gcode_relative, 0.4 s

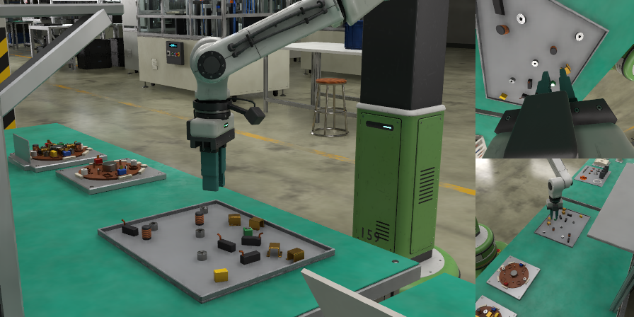R 640 138 92, 0 0 -100, -85 -52 0, 21. Base. Camera 1264 1003 411, -60 -76 -25, -78 62 -1

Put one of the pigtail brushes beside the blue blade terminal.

G91 G1 X2.3 Y85.6 Z-16.2 A-0.2 B0.1 C5.5 S20.7
